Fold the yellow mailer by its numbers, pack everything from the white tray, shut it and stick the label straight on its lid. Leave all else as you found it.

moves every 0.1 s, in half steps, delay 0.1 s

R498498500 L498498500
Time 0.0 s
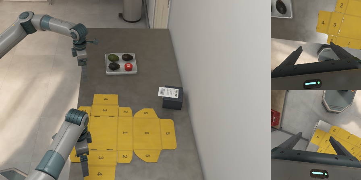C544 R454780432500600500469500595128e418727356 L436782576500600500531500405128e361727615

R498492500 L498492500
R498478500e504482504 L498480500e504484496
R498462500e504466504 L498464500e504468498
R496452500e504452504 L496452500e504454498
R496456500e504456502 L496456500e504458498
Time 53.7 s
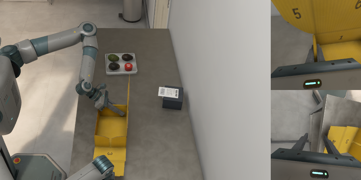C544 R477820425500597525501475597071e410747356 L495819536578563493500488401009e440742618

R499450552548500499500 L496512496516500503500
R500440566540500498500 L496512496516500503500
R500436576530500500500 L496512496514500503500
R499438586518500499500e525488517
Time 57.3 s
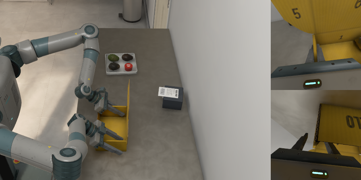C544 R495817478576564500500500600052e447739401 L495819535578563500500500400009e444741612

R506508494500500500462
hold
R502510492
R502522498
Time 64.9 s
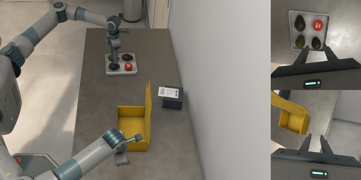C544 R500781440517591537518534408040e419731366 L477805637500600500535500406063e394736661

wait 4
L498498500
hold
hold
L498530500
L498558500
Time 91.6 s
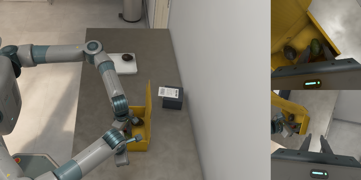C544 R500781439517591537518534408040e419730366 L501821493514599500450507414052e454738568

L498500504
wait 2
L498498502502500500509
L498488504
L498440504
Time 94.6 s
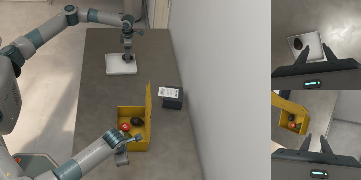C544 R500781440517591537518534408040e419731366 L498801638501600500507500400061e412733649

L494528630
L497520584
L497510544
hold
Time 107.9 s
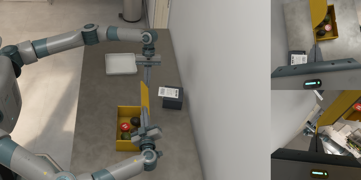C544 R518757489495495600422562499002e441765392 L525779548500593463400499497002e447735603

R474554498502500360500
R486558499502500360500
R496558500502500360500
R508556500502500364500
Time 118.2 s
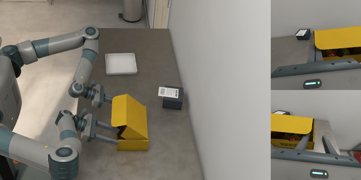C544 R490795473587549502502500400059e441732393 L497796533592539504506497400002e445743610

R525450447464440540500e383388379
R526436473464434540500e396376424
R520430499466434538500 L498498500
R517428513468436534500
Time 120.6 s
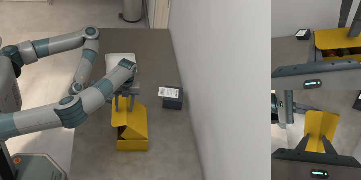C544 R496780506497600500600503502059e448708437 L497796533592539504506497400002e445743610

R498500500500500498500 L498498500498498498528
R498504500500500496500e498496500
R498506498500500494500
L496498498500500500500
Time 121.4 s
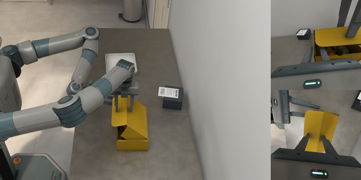C544 R496781506500600500600500502059e447706437 L493795533592539504506496400030e445743610

L471504588503512516500e424494628
L508516573506532528500e397504658
L536520538510548537500e395514644
L552518503506544528500e429530592
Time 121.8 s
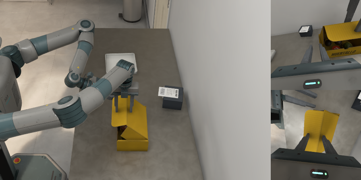C544 R496781506500600500600500502059e447707436 L491797545586550495494500400030e432742631

R498500498500500498500 L553518483503528516500e472532536
R500506496501500490500 L542522474
R504514494501500480500 L525526477
R506520494502498472500 L511528485
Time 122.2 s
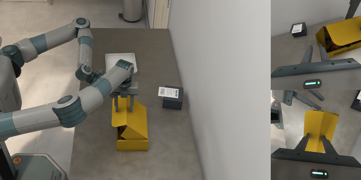C544 R496782506504600500600496502059e447706435 L498801543581557485482500402030e429747635

R508526496502498470500 L502526492
R510530499502500474500 L498522498
R514536499501500482500 L498520498
R514540499501500488500
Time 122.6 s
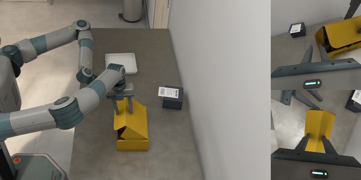C544 R498786506519598500598481502059e446704432 L499802542582555484482499402029e429749635

R512542497501500490500
R508542496501500486500
R504540496501500482500 L498514500
R496538496500500472500 L498498500
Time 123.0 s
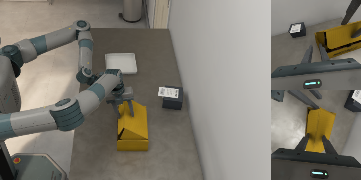C544 R499791506524597501597476502059e446706431 L499802542582555484482499402030e429750635

R488532497500500464497 L496480504
R486520497500500470500e490476501 L487466523
R486510497e494484504 L479454549504500502500
L477460583510504499500
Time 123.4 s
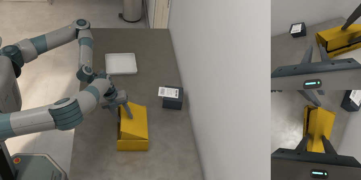C544 R498796506541591501591459502057e445703431 L498799545581556485482500402030e427746637

L482470607520510493500e413472577
L497484612543520486500
L516492601563530480500
L539500578578538474500
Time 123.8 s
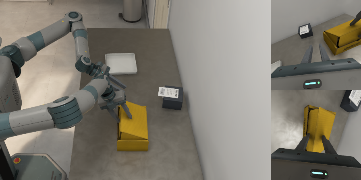C544 R497796506542591500591458502057e444702431 L496795560583555487475514404030e416743647

L561508560584540473500e490486507
L574514538586540473500e515486489
L583516523586540473500e529486478
L586518511586542471500e540488466
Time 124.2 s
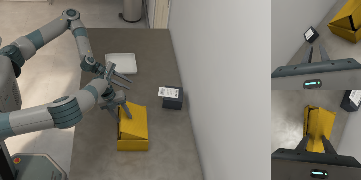C544 R497796506542591500591458502057e444702431 L506797570588547491462558428030e412741650

L588518507586542471500e540492466
L588518503588542471500e544498461
L588518503584540473500e538516468
L590520501569532478500
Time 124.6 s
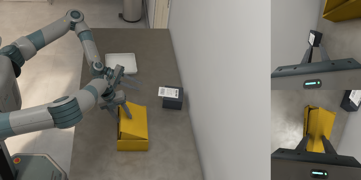C544 R497796506542591500591458502057e444702431 L522800571593535489463591479030e420739644

L586522503551524483500
L562518502531514490500
L534510500
hold
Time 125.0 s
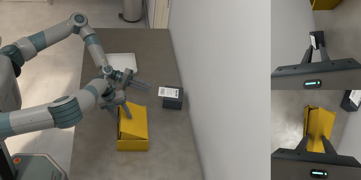C544 R497796506542591500591458502057e445702431 L533804572594531487469595503030e424742640

hold
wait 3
L500496496
hold
hold
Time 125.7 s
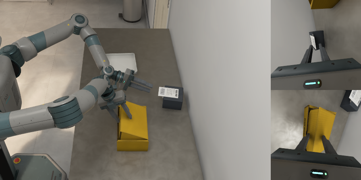C544 R497796506542591500591458502057e445702431 L534804572594531487469595504030e424742639

hold
hold
R496502500501500518505 L514500497
R492506502500500536500 L530502494
R488510499499500548500 L543506492
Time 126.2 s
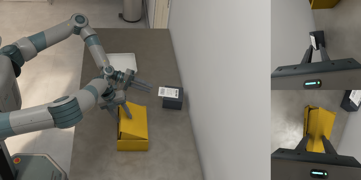C544 R497797506538592500592462502062e445703431 L535804572594531487469595504030e426742638

R484518499499500550500 L547506491
R484524499499498546500 L543504492
R484526499500498542500 L539502492
R488526499500500538500 L534500496e521506475
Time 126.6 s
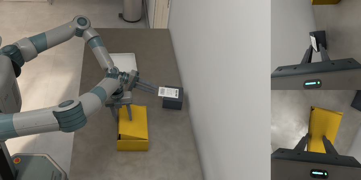C544 R496799506516599500599484502062e448709432 L542805570594531487469595504030e428743635

R490526499500500534500 L530500494e522500473
R492528500500500528500 L528498494
R494526498499500520500 L524498495
R496520498499500512500 L516496495
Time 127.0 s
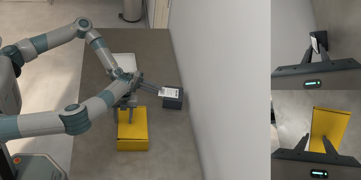C544 R495803506495600500600505502062e452719437 L548806570594531487469595504030e432744631

hold
hold
hold
hold
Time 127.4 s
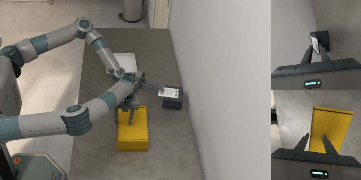C544 R495804506493600500600507502062e452720437 L550805569594531487469595504030e432744630

hold
R496472498e500488508 L500498500500500500470
R498436498500496504500e493470510
R504412496500476502500
R510410495502452500500 L496492500
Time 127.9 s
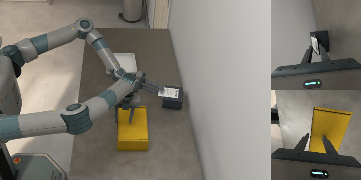C544 R495799506492600500600508503062e452718438 L550806570594531487469595504030e432743630

R519426491504430498500 L492484500
R529440488504416496500 L488474499
R539454486504408496500 L472440500
R543460484504402496500 L460408500
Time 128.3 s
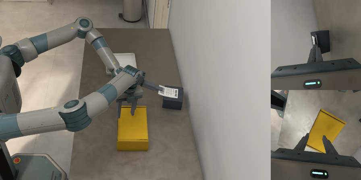C544 R499788505493600499592507540062e451714439 L549803570594531487469595504000e432742631

R549468485504402496500 L443394485500498500500
R551474485504402494500 L432400464500496500500e482424503
R555478483504402494500 L428428434500494502500
R555480483504402494500 L427456410500492502500
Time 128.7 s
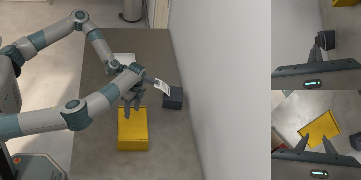C544 R508782503497600498553503585062e452717441 L539787566594531488469595503000e427729634

R555480483504400494500e506514532 L426480392502490502500
R553482485504406494500 L427490386502490502500
R537484488502432496500 L427494384502490502500e560484407
R518490493 L427494384500490502500e560484399
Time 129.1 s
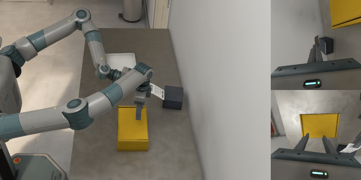C544 R516780501499600500509500600062e452719444 L529784551594532493468595503000e432726627

R504494496500484498500 L425494381500490502500e561486389
L425496381500490502500e559492383
R498498498 L425498381500490502500e555496377
L429500384500490502500e552500373
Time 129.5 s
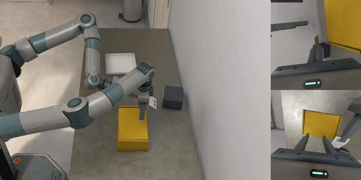C544 R517779501500600500498500600062e452719446 L518784533594533498467594501000e441723611

L430504388500492502500e545508376
L436508396e537512382
L443510411
L452510427
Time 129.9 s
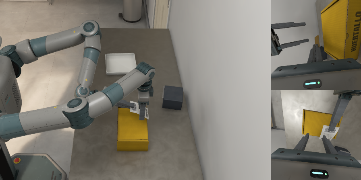C544 R518779500500600500498500600062e452719446 L507785515594534502466594499000e448723591

L469506452
hold
hold
hold
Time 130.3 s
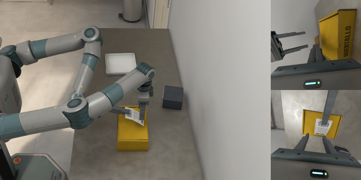C544 R518779500500600500498500600062e452719446 L502786507594534502466594499000e451725581

hold
hold
hold
R496498498
L498500502
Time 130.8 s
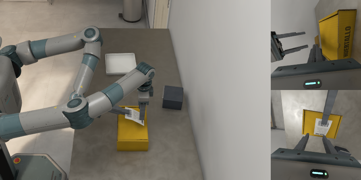C544 R518779500500600500498500600062e452719446 L502786507594534502466594499000e451725581

hold
hold
L496498500
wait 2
R494508528500500500468 L496508502
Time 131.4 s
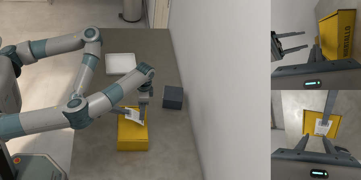C544 R517779500500600500498500600062e452719445 L502786508594534502466594499000e451725581

R493518552 L496522504
R493534552 L494536504
R496546534 L492542504
R497558512 L488546499e509532488
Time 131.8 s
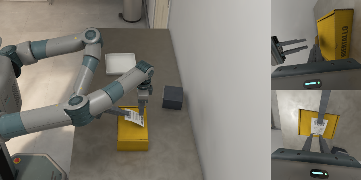C544 R517783507500600500498500600030e453722451 L502791508594534502466594499000e452729581

R496566502 L482546497
R496570498 L480544497
R496570498 L482538499
R498564500 L488528499
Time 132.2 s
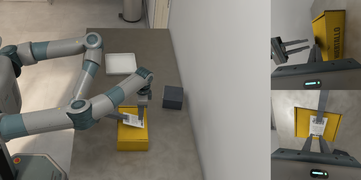C544 R517793507500600500498500600030e454726450 L499797508594534502466594499000e453733579

R498554500 L492520500
R498546500 L494512500
R496540498
R496528500
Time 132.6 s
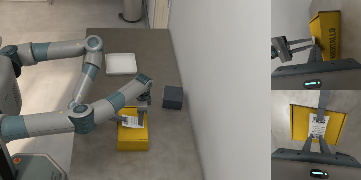C544 R517803507500600500498500600030e455732449 L498801508594534502466594499000e453736578

hold
hold
hold
L496494500500500500515
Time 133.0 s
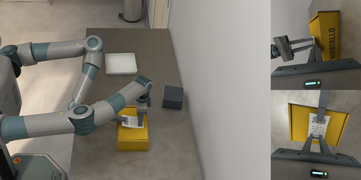C544 R517804507500600500498500600030e455732448 L498801508594534502466594499000e453736578

L496492500
L494488500
R498504500 L486492499
R496496500 L470486498
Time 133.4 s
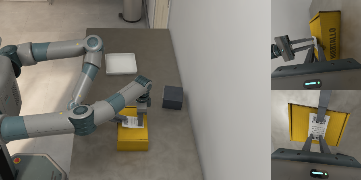C544 R517804507500600500498500600030e455732448 L498800508594534502466594499015e453736578

R490486499 L452482505500500502500e498486496
R464482498 L442470533499500514500
R440480498 L442458567500500526500
R438490498 L454450597500500536500
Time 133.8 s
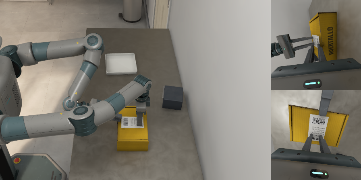C544 R513802507500600500498500600030e455730445 L490796512592539502461592499015e452731582

R452504499 L467454616500500540500
R474516500 L481460625498500542500e422432672
R488522499 L491464626497500544500
R494516500 L495466618498500542500
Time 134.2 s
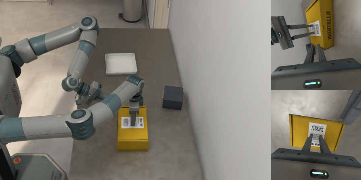C544 R508804507500600500498500600030e455730440 L487790531581559502441581499015e441720608

L494468604498500536500
R494496498 L494476572499500524500
R488486497
R464482496e495478488
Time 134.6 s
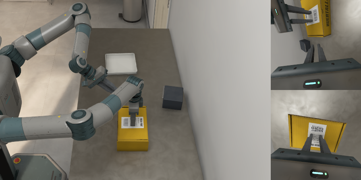C544 R507804507500600500498500600030e455730440 L486786544571571501429571498015e431716624

R442480495e494474474
R440492495
R452504497
R474516498
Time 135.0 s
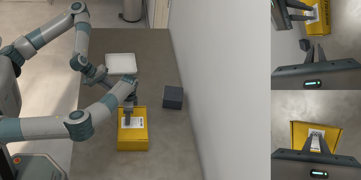C544 R500802507500600500498500600030e454726436 L486786545570572501428570499015e429715626

R488522499 L500500500
hold
hold
R496494498
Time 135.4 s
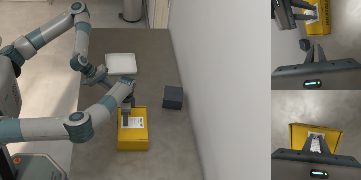C544 R498804507500600500498500600030e454727435 L486786545570572501428570499015e429715626

R496486498
R496484498
R498484498
hold
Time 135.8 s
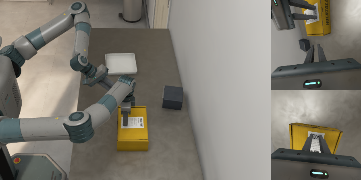C544 R498803507500600500498500600030e454726435 L486786545570572501428570499015e429715626

hold
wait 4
L496498496
hold
hold
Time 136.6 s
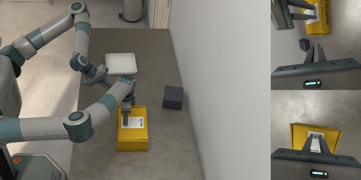C544 R498802507500600500498500600030e454726435 L486786545570572501428570498015e429715626

hold
hold
R499450488500500500540 L498498498500500500540
R498404472500500500540 L498498498500500500540
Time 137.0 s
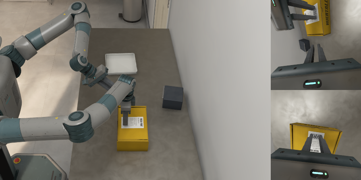C544 R498802507500600500498500600048e453726435 L486786545570572501428570499033e429715625

R498378436500500500540 L498496498500500500540
R496388402500500500520 L496496498500500500535
R497410380e469456408
R499430378
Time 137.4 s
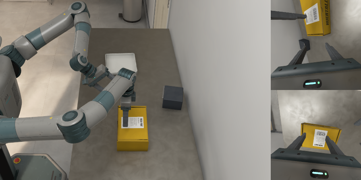C544 R498784495500600500498500600090e449717424 L486786545570572501428570498090e429715625

R499454412
R497476450
hold
hold
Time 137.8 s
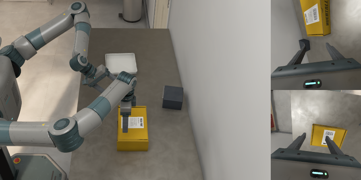C544 R498778483500600500498500600090e446714416 L486786545570572501428570498090e429715625

hold
hold
hold
hold
